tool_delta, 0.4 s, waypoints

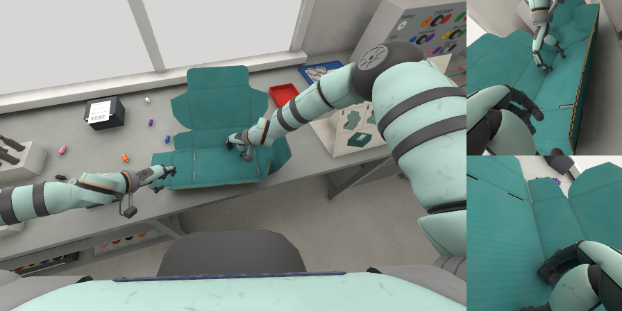R 11 583 389, 0 100 0, -77 0 63, 40, tips 13 13 104, 18 66 105, 3 65 105. L -213 547 244, 19 98 12, -61 21 -76, 25, tips 13 -13 94, 14 -65 94, 5 -37 61. Base. Head -1 55. Camera 598, 0 85 53, 100 0 0

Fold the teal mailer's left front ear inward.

R500499509500501499504t498499500i499502500m500504501 L514501527502501501507t500505497i499495497m500500501 B500500500
